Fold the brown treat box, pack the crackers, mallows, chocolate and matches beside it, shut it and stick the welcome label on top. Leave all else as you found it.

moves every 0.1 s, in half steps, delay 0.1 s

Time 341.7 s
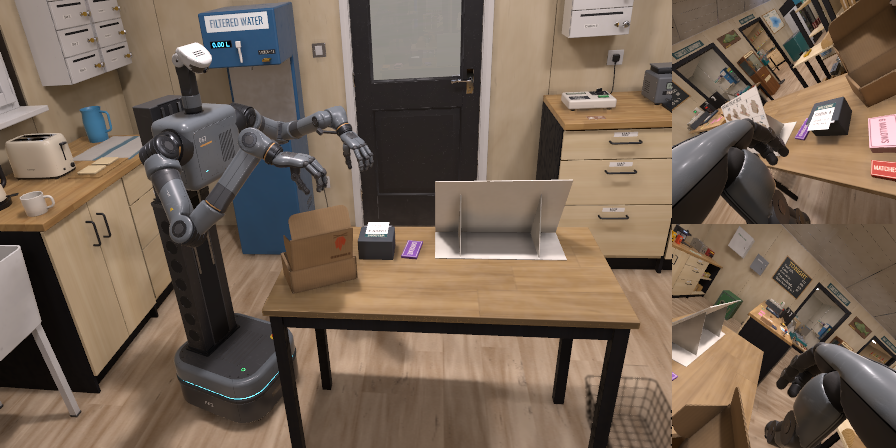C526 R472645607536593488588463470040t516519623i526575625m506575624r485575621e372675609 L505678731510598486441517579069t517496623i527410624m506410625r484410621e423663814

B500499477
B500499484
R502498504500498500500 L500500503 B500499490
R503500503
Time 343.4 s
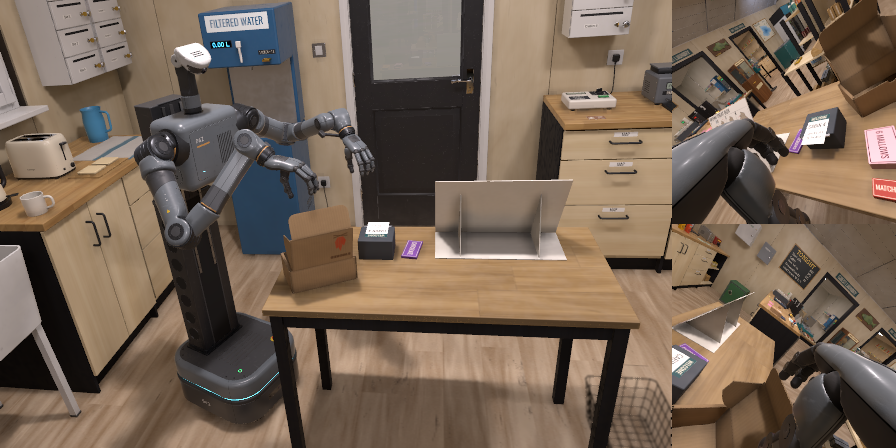C526 R461655625527596489590471469072t516503623i528591625m506591624r483591621e366679614 L506678720509598485447517583069t517496623i527410624m506410625r484410621e430663808

R495548590502492510500
R495552587502494510500
R495554584504494511500
R496558583504492511500
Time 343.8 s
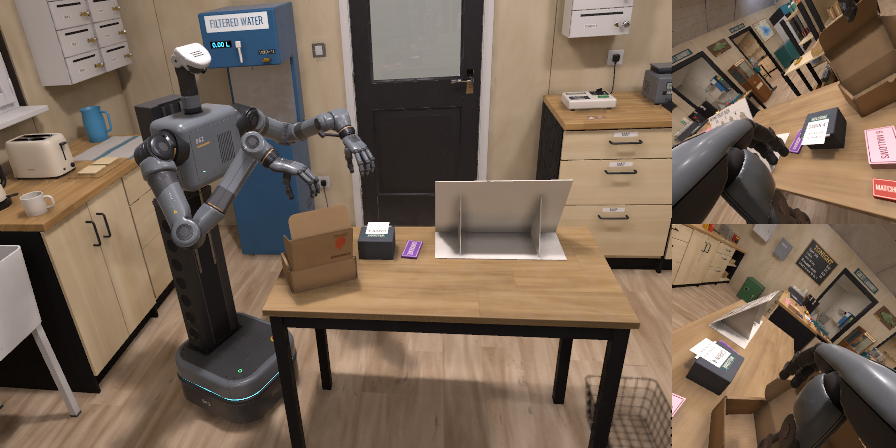C526 R459665645521598492594478473073t516502623i528591625m506592624r483592621e368683620 L506678720509598485447517583069t517496623i527410624m506410625r484410621e430663808

R496562580504492508500
R496564577504494508500
R497566576504494511500
R497568576504492511500e502510523
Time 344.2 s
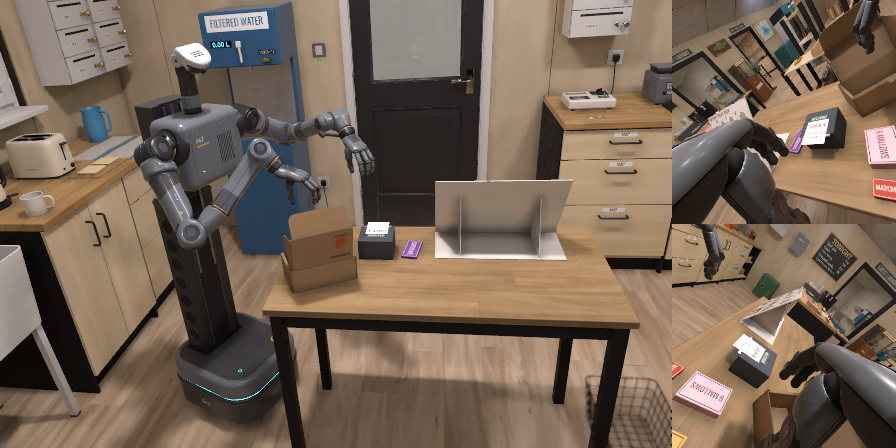C526 R458679663514599495596486477073t516502623i528591625m506592624r483592621e368687627 L506678720509598485447517583069t517496623i527410624m506410625r484410621e430663808

R498570574502492510500
R497570573504494508500
R497570576504494508500e507504516
R497568573504494508500e517494504
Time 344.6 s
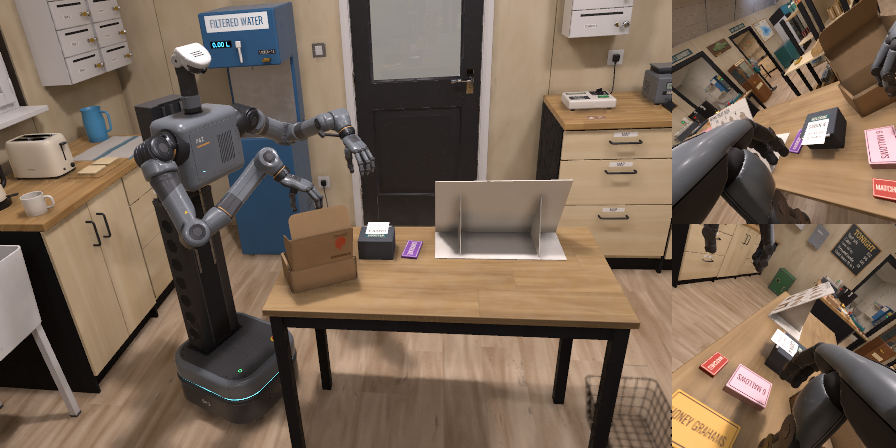C526 R457694679506600498598493482073t516502623i528591625m506592624r483592621e368689633 L506678720509598485447517583069t517496623i527410624m506410625r484410621e430663808

R498556558504494508500e515496510
R500544544502496507500e509504518
R499524526
R498506509
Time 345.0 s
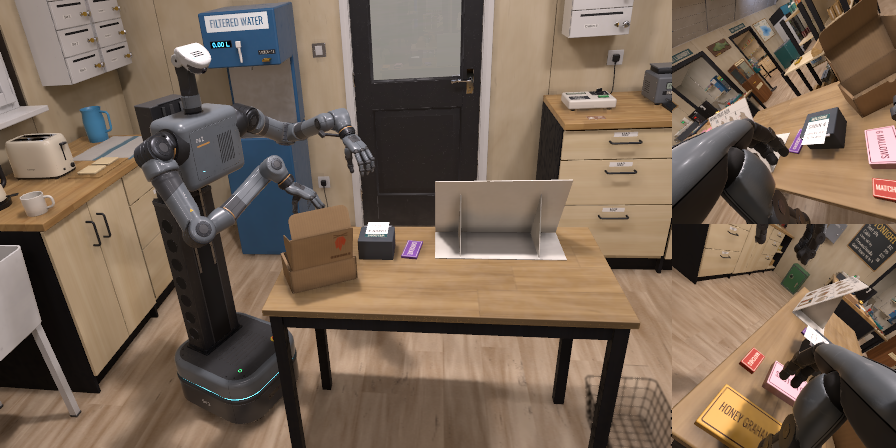C526 R456706691501600499599499485073t516502623i528591625m506592624r483592621e371689635 L506678720509598485447517583069t517496623i527410624m506410625r484410621e430663808

hold
hold
hold
hold
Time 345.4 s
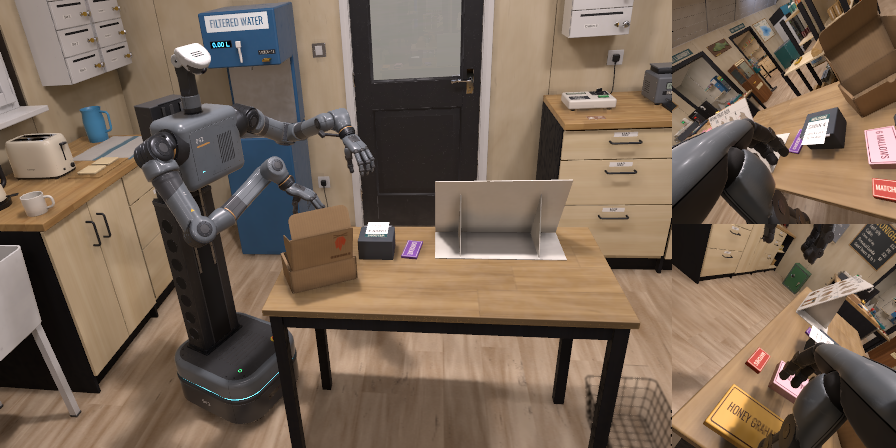C526 R456708694500600500599500486073t516502623i528591625m506592624r483592621e371689636 L506678720509598485447517583069t517496623i527410624m506410625r484410621e430663808

R499532502
R497564500
R497578500
R497578500
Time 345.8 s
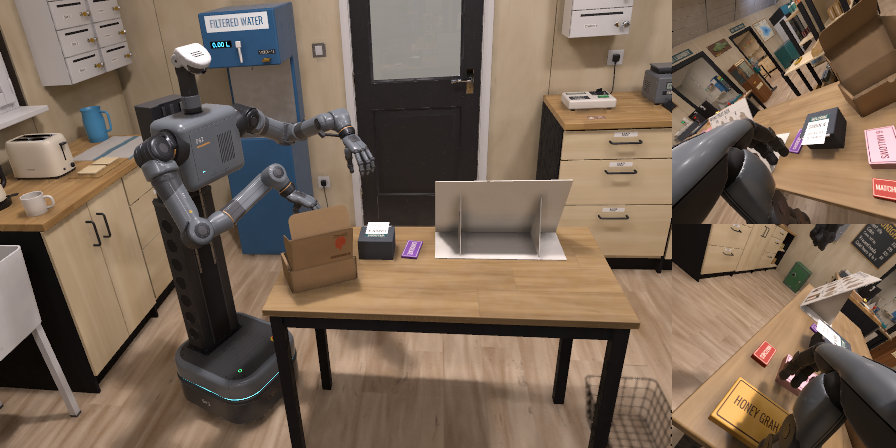C526 R455717694500600500599500486073t516502623i528591625m506592624r483592621e369690636 L506678720509598485447517583069t517496623i527410624m506410625r484410621e430663808

R499560502
R499536502
R500516500
hold
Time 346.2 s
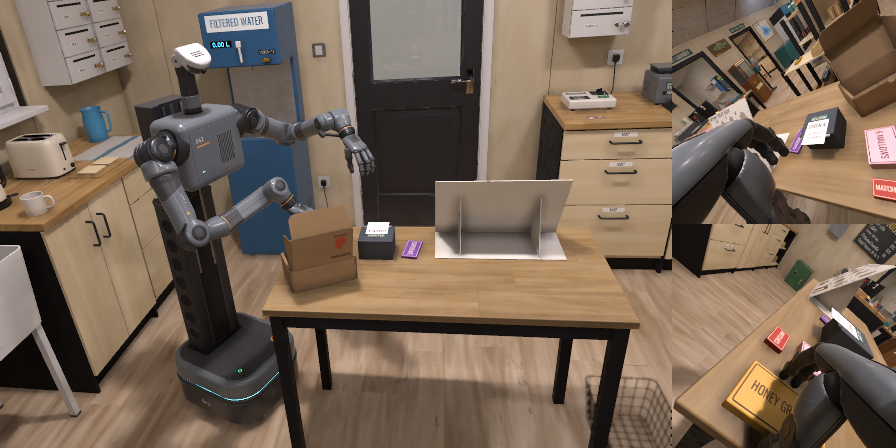C526 R455727694500600500599500486073t516502623i528591625m506592624r483592621e365692636 L506678720509598485447517583069t517496623i527410624m506410625r484410621e430663808

hold
Rt500504500i500497500m500497500r500497500
Rt500506500i499492500m500491500r501492500
Rt500506500i499489500m500489500r501489500
Rt500506500i500495500m500495500r500495500
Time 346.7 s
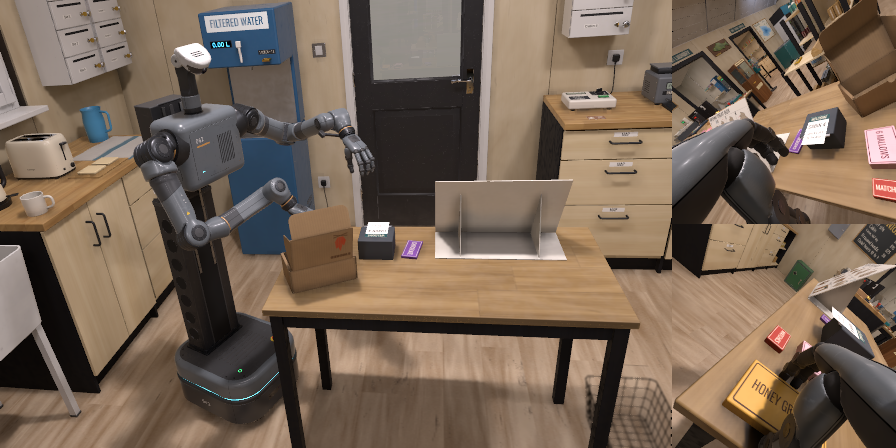C526 R455728694500600500599500486064t516506623i527587625m506587624r484587621e365692636 L506678720509598485447517583069t517496623i527410624m506410625r484410621e430663808

Rt500505500i500495500m500496500r500495500
Ri500499500m500500501r500499500
Rt501509500i500496500m500498500
Rt501514500i500493500m500497500r500498500
R498496499m500497499
R500474500t500514499i499492499m500494499e508494494
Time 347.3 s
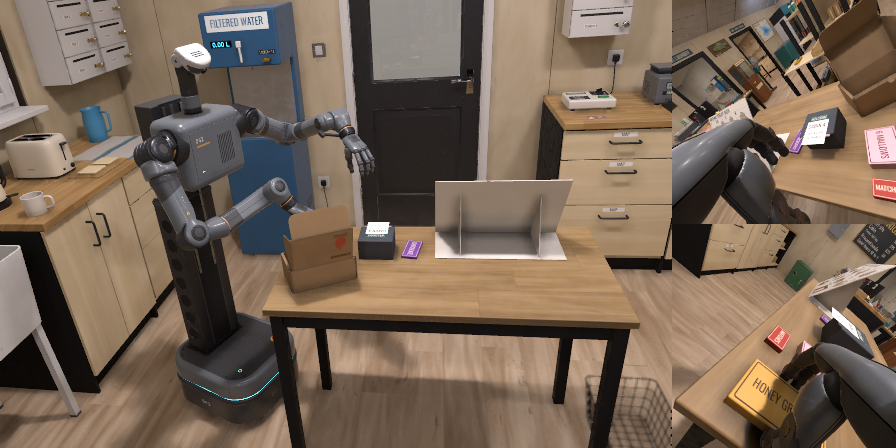C526 R455728694500600500599500486057t517510624i527583625m506583625r484583621e365692636 L506678720509598485447517583069t517496623i527410624m506410625r484410621e430663808

R500444500e517490496
R500414500e524490499
R501400496500502500500e527490502
R500412472500512497500
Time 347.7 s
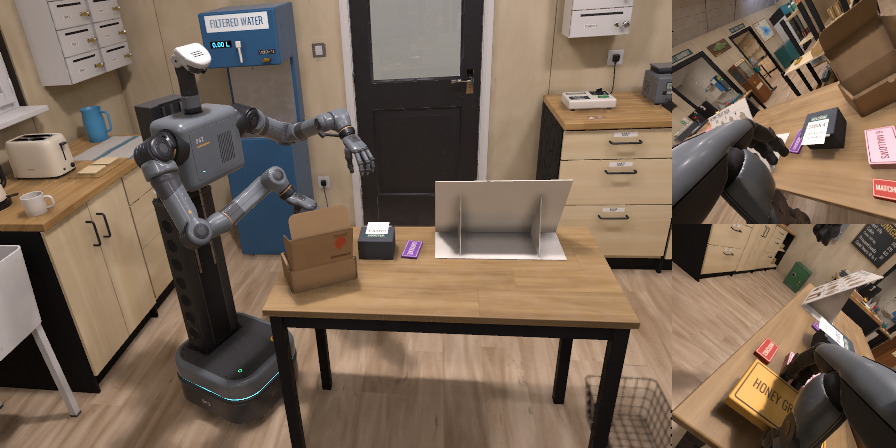C526 R455714694500600500599500485055t516510624i527582625m506582624r484582621e368690635 L506678720509598485447517583069t517496623i527410624m506410625r484410621e430663808

R499434445497524495500
R496464427495532493500
R497484419494536492500
R498492418494536492500
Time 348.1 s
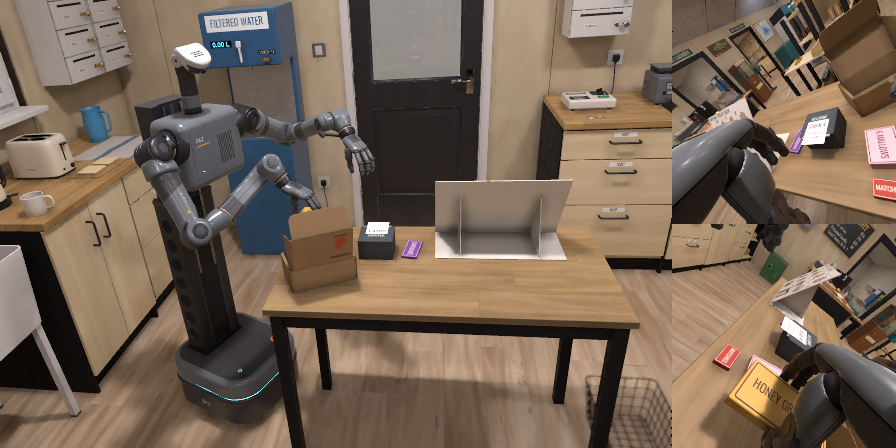C526 R455702684504600498595496470055t516510624i527582624m506582624r484582621e369689634 L506678720509598485447517583069t517496623i527410624m506410625r484410621e430663808

R500492419495536491500e483498480
R498494418495536491500
R498494418494536492500
R500494419494536492500
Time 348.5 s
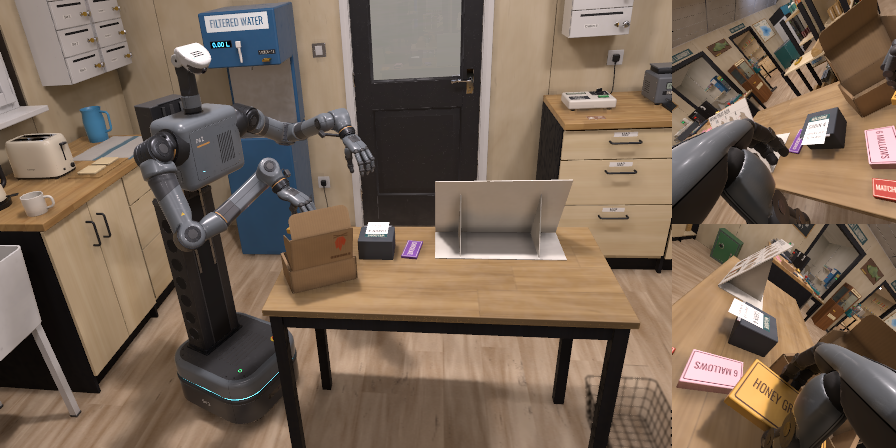C526 R455701665509599493583488446055t516510624i527582624m506582624r484582621e364690630 L506678720509598485447517583069t517496623i527410624m506410625r484410621e430663808

R504496420495536493500
R513500422498536496500
R522502427501536498500
R531504432503536503500e536488504
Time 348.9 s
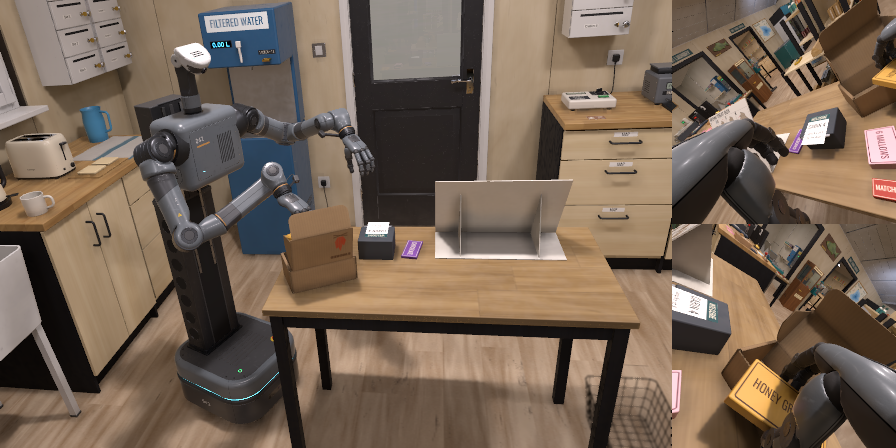C526 R458700645511599487562483423055t516510624i527582624m506582624r484582621e363690629 L506678720509598485447517583069t517496623i527410624m506410625r484410621e430663808

R535504436505536504500
R533504444505530504500
R523504460503522503500
R511500478502514501500
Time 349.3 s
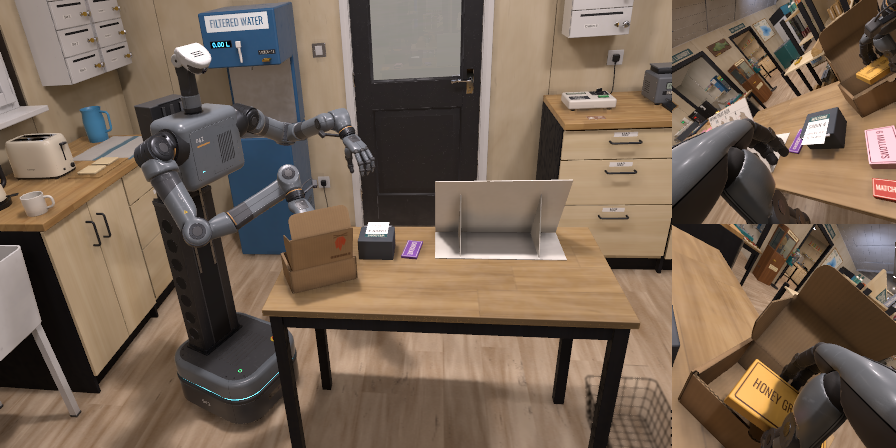C526 R465701632505599489542488410055t516510624i527582624m506582624r484582621e371687631 L506678720509598485447517583069t517496623i527410624m506410625r484410621e430663808

R504498493
R500498500498500499500
hold
R500502497501500498500
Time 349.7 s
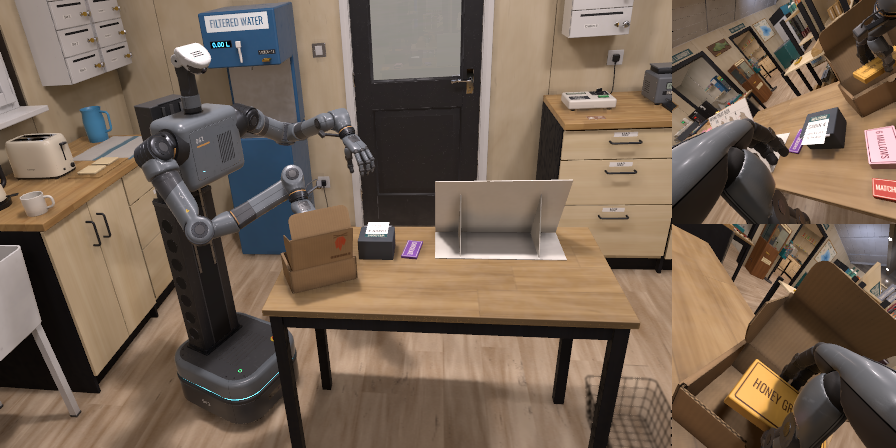C526 R466701631504599489538488408055t516510624i527582624m506582624r484582621e373686631 L506678720509598485447517583069t517496623i527410624m506410625r484410621e430663808

R506516484509506502500
R512532471516512506500
R512554471516512506500
R508572478512508505500
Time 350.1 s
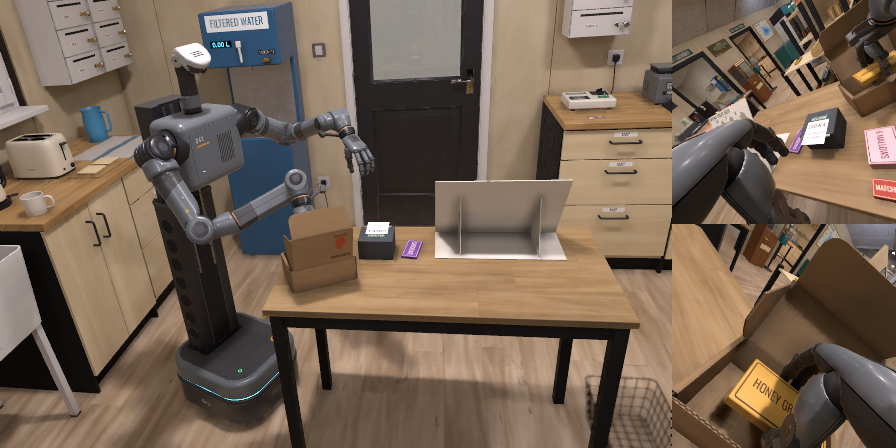C526 R467706627502600496533496406055t516510624i527582624m506582624r484582621e374686632 L506678720509598485447517583069t517496623i527410624m506410625r484410621e430663808

R503584487e488506498
R501582496e487498481
R498560499e491498482
R500534500e494500495
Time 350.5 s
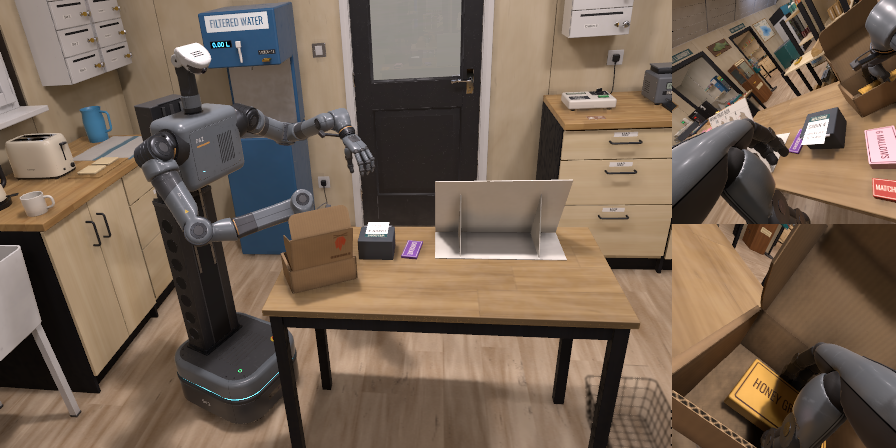C526 R468724624499600500531500405055t516510624i527582624m506582624r484582621e372687631 L506678720509598485447517583069t517496623i527410624m506410625r484410621e430663808

R499516502e497502500
hold
hold
hold
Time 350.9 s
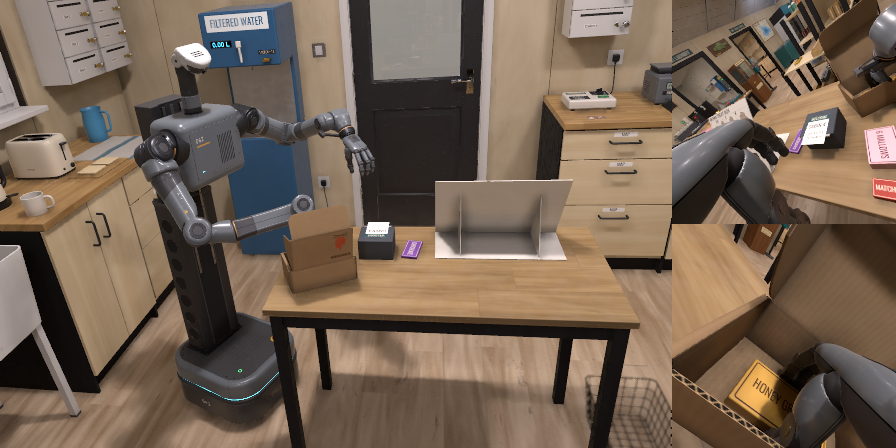C526 R468727625500600500531500405055t516510624i527582624m506582624r484582621e371687631 L506678720509598485447517583069t517496623i527410624m506410625r484410621e430663808

Rt501510500i500495500m500497500 Lt500502500i500498500m500498500r500499500
Rt500503500i500498500m500499500r500499500 Lt500505500i500495500m500495500r500496500
Rt500499500i500501500m500501500r500501500
Rt500499500i500501500m500501500r500502500
Rt500499500i500502500m500502500r500503500
Rt500498500i500502500m500503500r500503500 Lr500499500
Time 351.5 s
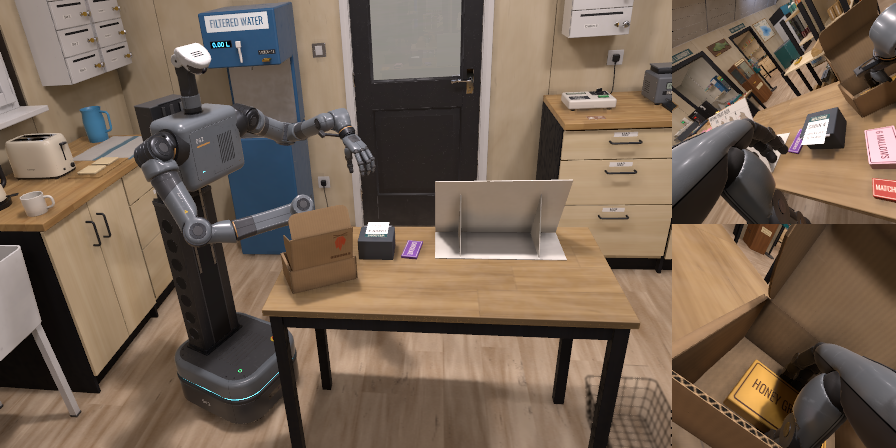C526 R468727625500600500531500405059t516508624i527583625m506583625r484584621e371687631 L506678720509598485447517583079t517501623i528406625m506406625r483406621e430663808

Rt500496500i501506500m500506500r500505500
Rm500506500
Rt501498500i500503500m500505500
Rm500503500
hold
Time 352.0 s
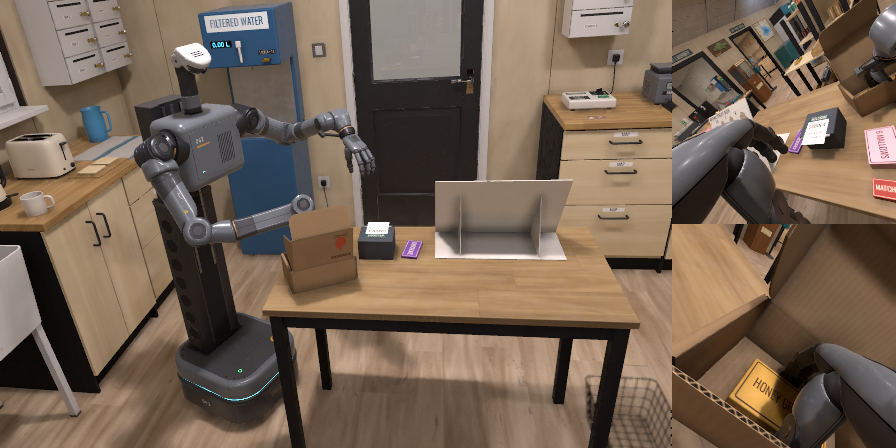C526 R468727625500600500531500405069t516504624i527589625m506590625r484589621e371687631 L506678720509598485447517583079t517501623i528406625m506406625r483405621e430663808

R501498498
R501490498
R500460500
R497428503m500500499
R495408506m500499500
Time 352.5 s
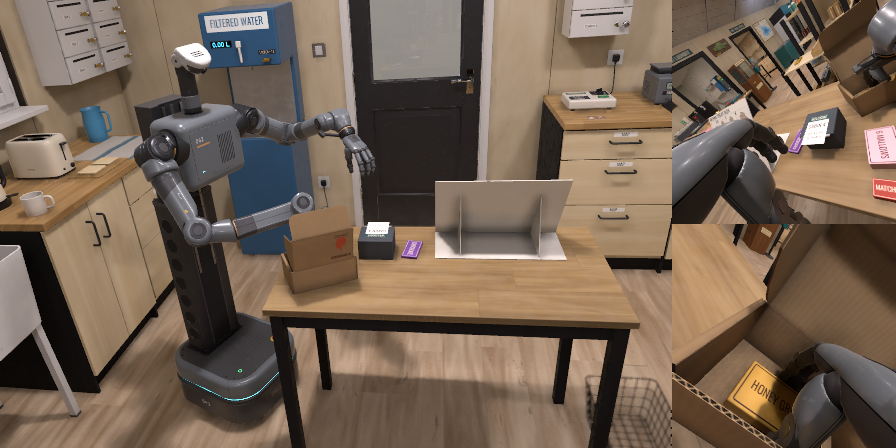C526 R468725624500600500531500405069t517504624i527589625m506591625r484589621e372686630 L506678720509598485447517583079t517501623i528406625m506406625r483405621e430663808

R493404515m500498500
R472422539493492496500e498498493
R449448564484482494500e469510490
R430470569481476492500e445520488
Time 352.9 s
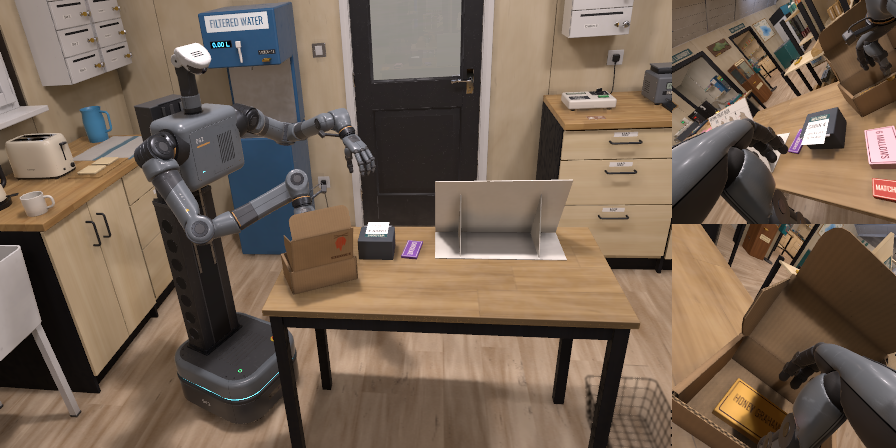C526 R465704629501600498533497406069t517504624i527589625m506589625r484589621e374685629 L506678720509598485447517583079t517501623i528406625m506406625r483405621e430663808

R420486561482472490500e430520481 L497500497500498500500
R414500538484468497500 L490510484502490501500
R413506508486468507500 L481520466503480503500
R420512475492470516500 L474530453503472505500
